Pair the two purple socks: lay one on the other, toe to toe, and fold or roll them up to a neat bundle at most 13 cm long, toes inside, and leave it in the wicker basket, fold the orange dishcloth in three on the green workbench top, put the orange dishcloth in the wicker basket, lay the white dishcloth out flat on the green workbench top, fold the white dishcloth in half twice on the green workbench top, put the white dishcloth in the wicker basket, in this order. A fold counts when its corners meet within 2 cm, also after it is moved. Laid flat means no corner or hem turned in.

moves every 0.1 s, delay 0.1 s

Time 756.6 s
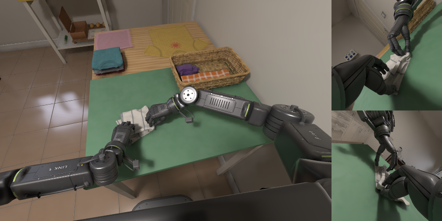C555 R487634325466594493408465480008t512529605i518550606m503550605r489549603l476551593e584586297 L466633312504591541491541409040t513487604i518434605m503434606r489434602l477432592e390588252 E492555

Rm500503500r501504499
Rt500499500i500500499
hold
Lt499512500
Lt499511500
hold
Lt499510500
hold
Lt499509500
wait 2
R499499499
hold
Lt500509500
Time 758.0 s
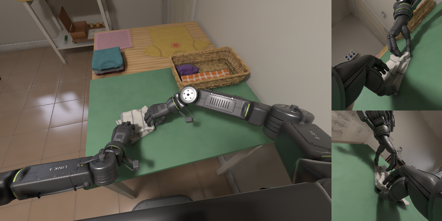C555 R487634325466594493408466480018t512524604i518555605m503555605r490555602l477557592e584586297 L466633311504591541491541409040t513487604i518434605m503434606r489434602l477432592e390588252 E492555

Lt500508501
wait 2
R501495500t500496500i500504500m500504500r500505500l500505500 L499497499t500514500i500495500m500495499r500495500l501497500
R503489500t500490500i500510500m500510500r500510500l500510500 L499490499t500515500m500495500
R506479501t500490500i500510500m500510500r500510500l500510500 L500483499t500515500
R508474502501499499500r500507500 L498478500500501500500t500509499l500497500
R501475510502498495500 L490480502494508501500t500496500
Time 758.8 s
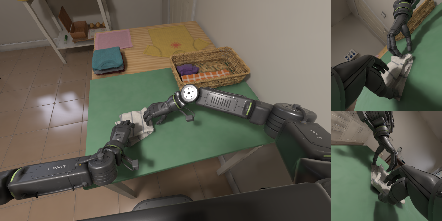C555 R488631325466594493408466480034t512516605i518563605m503563606r490563602l477565592e585584297 L466631311504591540491541409057t513499604i518430605m503430605r489430602l478429592e389588251 E492555

R492481519502498490500 L479485505489515503500t500492500
R481488527503497487500 L470490508484520504500t500491500
R475492530503496485500 L467493511483522504500t500495500
R472495528504494486500 L470495511486524504500
R472498525504493488500e448483521 L474496511489526505500
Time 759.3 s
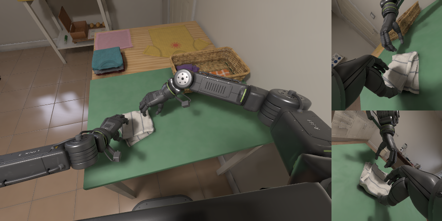C555 R484624333479598495405478476039t512514604i518565605m503565606r490566602l477567592e577578305 L457625313506597524471525408051t513493604i518429605m503429606r489429602l477427592e380573250 E492555

R473501522504493490500 L476499511492527505500
R474503519504494492500 L477500512493527505500
R476503517503495493500 L477502513493527505500
R479503515503495494500 L477502514493527505500
R482503513503496495500 L478502514493526506500
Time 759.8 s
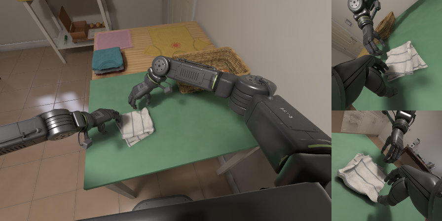C555 R473624343494600498406494466039t512513604i518565605m503565606r490566602l477567592e556572311 L447626318505600509436510424050t513492604i518429605m503429606r489429602l477427592e377558250 E492555

R485502510503496496500 L481502513494524505500e506486519
R491501506 L488500508496517503500e506494515
R496500502 Le504498509
hold
R501499499500500500500
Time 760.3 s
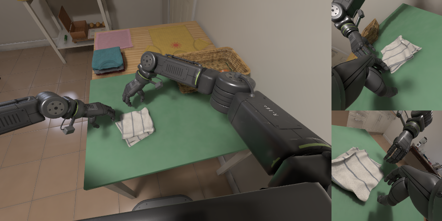C555 R468625347500600500408500461039t512513604i518565605m503565606r490566602l477567592e544570311 L439627322500600500416501445050t513492604i518429605m503429606r489429602l477427592e379553256 E492555

R501499499
hold
R501499499
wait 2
R503499499 L502499499
hold
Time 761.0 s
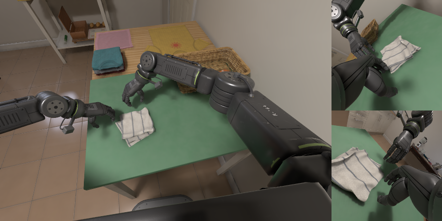C555 R467625347500600500408500461039t512513604i518565605m503565606r490566602l477567592e544570311 L439627322500600500416500446050t513492604i518429605m503429606r489429602l477427592e379553256 E492555

hold
L502499499
hold
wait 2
R499504496501498499500t500504500i500495500m500495500r500495500l500496500 L504504499499500502500
R497509493501495498500t501506500i500497500m500498500l500495500 L507508498498499504500
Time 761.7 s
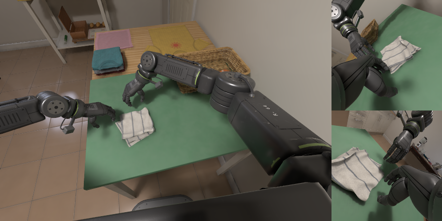C555 R468625347500600500408500461039t512514604i518565605m503565606r490566602l477567592e544570311 L439627322500600500416500446050t513492604i518429605m503429606r489429602l477427592e379553256 E492555

R495514491501493498500t500503500i500498500m500498500r500498500l500499500 L509512498497498505500
R495515490501493498500t500503500i500498500m500498500r500498500l500498500 L508513498497498505500
R495516491501494498500t501510498i500494499m500496499r500499500l500499500 L506514498
R497516494t500503500i500498500m500498500 L504514497499499502500
R499516496t500498500 L503512498
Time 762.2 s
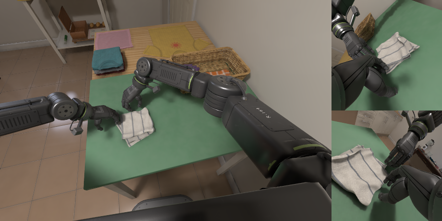C555 R466631344503600502412503453024t513522604i518559605m503560605r490561602l477563592e540572310 L442632322494600496417493444050t513492604i518429605m503429606r489429602l477427592e381553261 E492555

R501513498500499500500 L502510499
R501509498i500501500 L501506499
R501503499 L501503499
hold
Ri500502501
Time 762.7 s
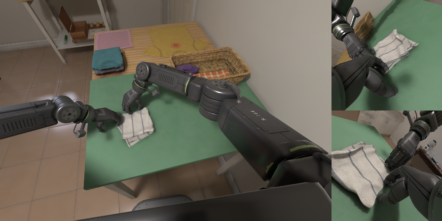C555 R465636344503600501412503452029t513518604i518559605m503560606r490561602l477563592e537574309 L442635322494600496417493444050t513492604i518429605m503429605r489429602l477427592e382555262 E492555

hold
Ri500503501
L501501501500501500500m501500500
L500501504500504500500e504499507
Ri500504500 L500501507499506501500
L500500509499508501500
L501500510499508501500
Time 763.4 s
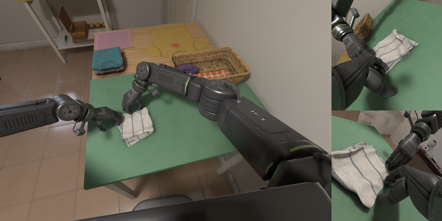C555 R465636344503600501412503452029t513518604i518559605m503560606r490561602l477563592e536574309 L442635323494600496415493448050t513492604i518430605m504430605r489429602l477427592e382555263 E492555

L501501510500508500500i499499500
Ri500504501 L501501510500508500500m499498500
L501501510500508500500i499499501
L501500508500507500500
hold
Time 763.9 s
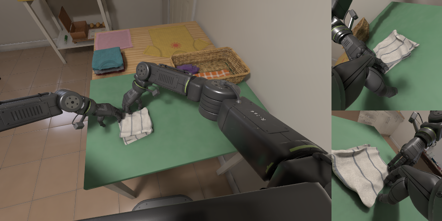C555 R465636344503600501412503452029t513518604i518560605m503560606r490561602l477563592e536574309 L442635328494600497409493458050t513492604i517430606m503429605r489429602l477427592e385557267 E492555

Ri500504501
L500501500m500500501
Lm500501500
Ri500505501 Li500499499
hold
R501496499 Li500499499
R502489499 Li500499500
R505481500
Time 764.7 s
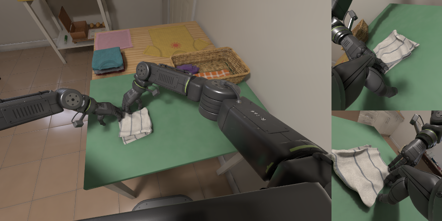C555 R465635344503600501412503452030t513518604i518561606m503560606r490561602l477563592e536574309 L442635328494600497408493460050t513492604i517429605m503430605r489429602l477427592e385557267 E492555

R508475499500500501500i500499500e516488508 L501500499
R509476486497500505500i500496499
R508481472494499510500 Lm501500501
R506485459492499515500
R504487453491499517500
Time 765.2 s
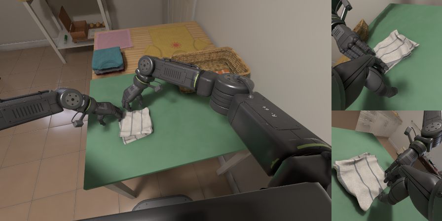C555 R467627340499600499412499452030t513518604i518561605m503560606r490561602l477563592e546572311 L442635328494600497408494460050t513492604i518429605m503430605r489429602l477427592e386557267 E492555

R496490453492499515500
R487494455493499511500
R477499461e497510495 Lm500499500
R471502467497500503500e486505498
R471504473
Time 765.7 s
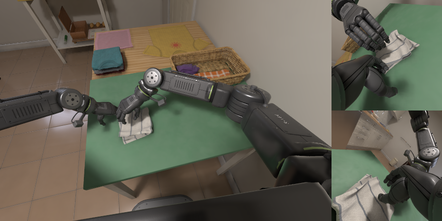C555 R463623322480598489415478452030t513518604i518561605m503560606r490561602l477563592e557579308 L442635328494600497408493460050t513492604i517429605m504430605r489429602l477427592e385557267 E492555

R473504478 Lm500499500
R477504481
R481503484
R488502490 Li500500501m499499501
Li500501501
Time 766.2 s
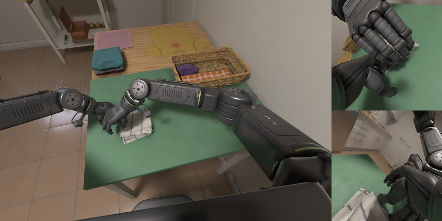C555 R452625313480597488415477453030t513518604i518561605m503560606r490561602l477563592e549581308 L442635328494600497408493460050t513492604i518429605m504430605r489429602l477427592e385557267 E492555

R499500498
Lm500499500
hold
Li500500499m500498500
hold
R501500499
R502505499 Lm500499500
R503512499
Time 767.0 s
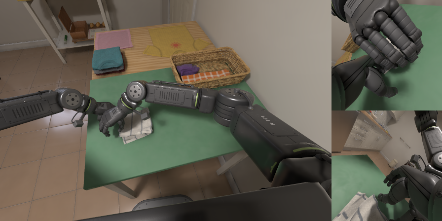C555 R451626311480597488415476453030t513518604i518561605m503560606r490561602l477563592e548581307 L442635328494600497408494460051t513492604i518429605m503429605r489429602l477427592e385557267 E492555

R503517498500500501500
R502518498
R502517498 Li501501500
R501515499
R501510499
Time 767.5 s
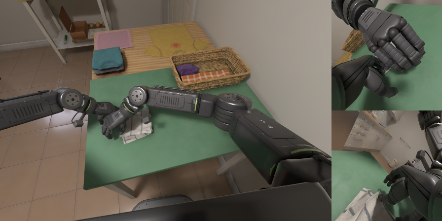C555 R451632311479597488415476453030t513518604i518561605m503560606r490561602l477563592e548584305 L442635328494600497408493460051t513492604i518429605m503429605r489429602l477427592e385557267 E492555

hold
hold
hold
R503502497500501500500t500499501 Li499500501m500500501
R505502494500502500500
R506502493500504500500t500498501
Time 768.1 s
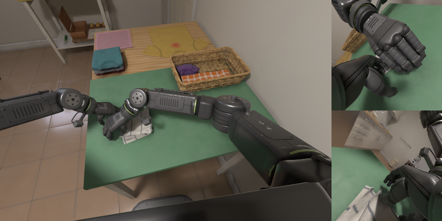C555 R451634311479597488415476453029t513519604i518561605m503560606r490561602l477563592e548585305 L442635328494600497408493460050t513492604i518430605m503429605r489429602l477427592e385557267 E492555

R506502492500504500500 Lm501500500
R507501492500504500500t503496501
R507501491499504501500 Li500499499
R508501492499505501500t505495501
R508502492499505500500t506494501e511498501
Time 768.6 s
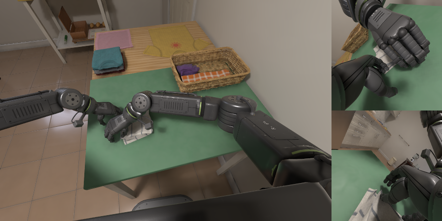C555 R453634308478597490413476457027t509520604i518561605m503560606r490561602l477563592e552586305 L442635328494600497408494461050t513492604i518430606m504429605r489429602l477427592e385557267 E492555

hold
Rt507494501 Li499499500m499499500
Rt508494501
hold
Rt509494501
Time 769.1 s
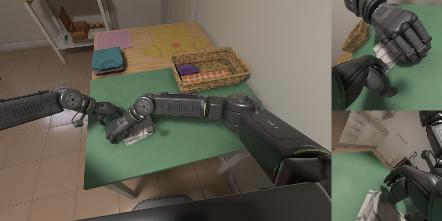C555 R455634307478597491411476461029t510519604i518561605m503560606r490561602l477563592e555585305 L442635328494600497408493461051t513492604i518429605m504429605r489429602l477427592e385557267 E492555

Rt509493501
R502501498t510493501 Lm499500500
R501501498 L501501500500499501500m499500501
R502500497499502500500 Li500500501
R504500495499503501500t508494500
R506501493499504501500 L500501500500500501500
R507501492499504500500
R507501492500504500500t503496501 Lm499499500
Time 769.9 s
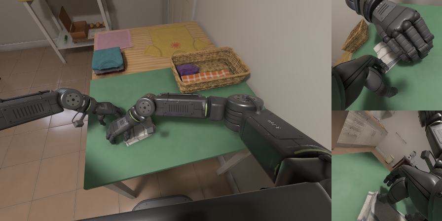C555 R455634306477597491410476463031t517517604i518561605m503560606r490561602l477563592e557585306 L442635328494600497409493460050t513492604i518430606m503430606r489429602l477427592e385557268 E492555

R507501492500504500500t502496501
R506501492
R505501494499502500500t504496501 Li499500499
hold
Lm501500500
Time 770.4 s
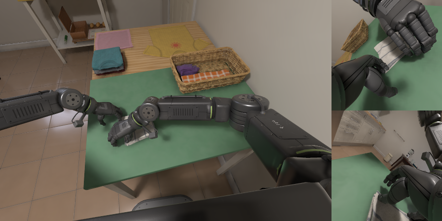C555 R457634304477597492409476467031t513517605i518561605m503560606r490561602l477563592e560585305 L442635328494600497408493460050t513492604i518429606m502429606r489429602l477427592e385557268 E492555

Rt505496500
hold
L500501500
R503502497 L501501501
R503502495 L501501503
R503502495 Li498500500m500500499
Rt505496501 L501501502i498499501
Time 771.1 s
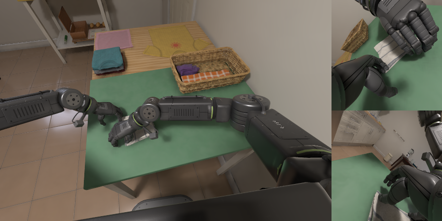C555 R458634303477597492409476468030t513518604i518561605m503560606r490561602l477563592e560585305 L442635329494600497408493460050t513492604i518430605m503429606r489429602l477427592e386557268 E492555

R502502498
hold
hold
L499496501501499501500i498497500m500500501
L496490501501497500500
L490484501502492499500i499497500
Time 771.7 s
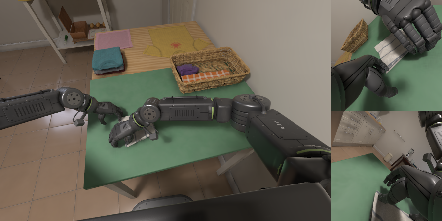C555 R458634303477597492409476468030t513518604i518561605m503560606r490561602l477563592e561585305 L442635329494600497408493460050t513492604i517430606m503429605r489429602l477427592e386557268 E492555

Rt503496501 L485480501502488497500i501500500
L482480500502486496500e488489483
Rt502496501 L483482500502487495500
L489487500502491497500i501501500
Rt501496501 L495493500
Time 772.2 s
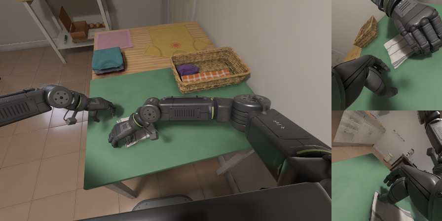C555 R458634302477597492408476468030t514518605i518561605m503560606r490561602l477563592e561584305 L436628330498600499415498447051t513492604i517429606m503429606r489429602l477427592e381553262 E492555

hold
hold
hold
R501497499t501496500
R502491499t500496500
R502482499
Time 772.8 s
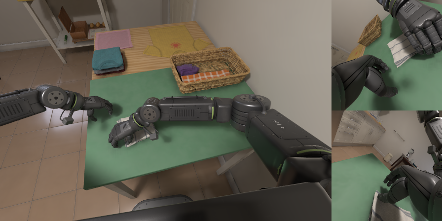C555 R458633302477597492408476468030t514518605i518561605m503560606r490561602l477563592e561584305 L435626330499600500418499443050t513492604i518429606m503429606r489429602l477427592e380553260 E492555

R503475502500500500500t499499500
R507476516502498497500t499502500 L501499499
R512481532503496493500t499503500
R516486547504495490500
R518488555505494488500
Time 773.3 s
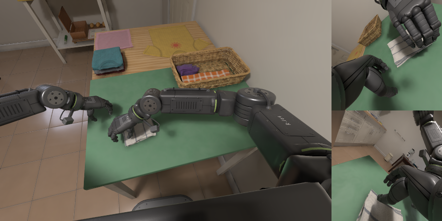C555 R460626307481598493408479466031t513516605i518561605m503560606r490561602l477563592e562580308 L435626330499600500418499443050t513492604i518429606m503429606r489429602l477427592e380553260 E492555

R516493556505494489500e481479511
R512498553505494490500e475482509
R507504547504494491500
R504507541504495493500
R502508534504496494500
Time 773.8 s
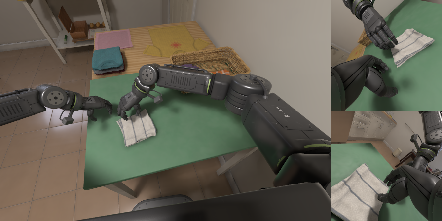C555 R466624330496600498410496457030t513518605i518561605m503560606r490561602l477563592e554572311 L435626330499600500418499443050t513492604i518429606m503429606r489429602l477427592e380553260 E492555

R502508527503497495500
R502505517502498497500
hold
hold
hold
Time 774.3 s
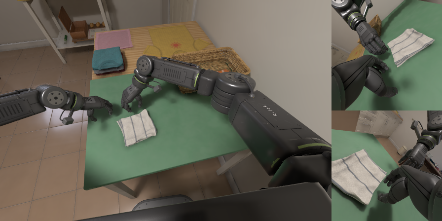C555 R467627341503600501412503453030t513518605i518561605m503560606r490561602l477563592e545571311 L435627330499600500418499443050t513492604i518429606m503429606r489429602l477427592e381553260 E492555

hold
hold
hold
R500500499
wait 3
R510499498501500500500
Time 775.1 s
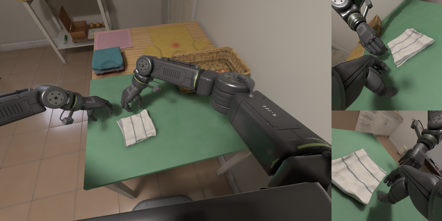C555 R467627341503600501412503453030t513518605i518561605m503560606r490561602l477563592e544571311 L435627330499600500418499443050t513492604i518429606m503429606r489429602l477427592e381553260 E492555

R519498497501501499500
R527498497
R530498497501501498500
R530498496e528496501
R529498496501501498500
